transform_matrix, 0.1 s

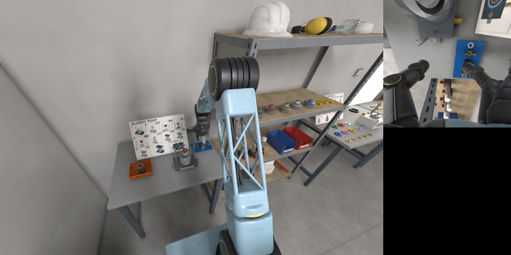R 710 -88 949, 0 0 -100, 100 0 0, 70, tips 0 -51 176, 30 124 157, 0 42 178, -30 122 159. Camera 23 179 1657, 76 -22 -61, -28 -96 0
matrix: -0.005 1.000 -0.003 0.710 1.000 0.005 0.004 -0.088 0.004 -0.003 -1.000 0.949; gripper: 0.070; thumb: 0.000 -0.051 0.176; index: 0.030 0.124 0.157; middle: 0.000 0.042 0.178; ring: -0.030 0.122 0.159

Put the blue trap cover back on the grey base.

matrix: -0.004 1.000 0.004 0.747 1.000 0.004 -0.001 -0.116 -0.001 0.004 -1.000 0.920; gripper: 0.065; thumb: 0.000 -0.050 0.176; middle: 0.000 0.041 0.178; ring: -0.030 0.125 0.157
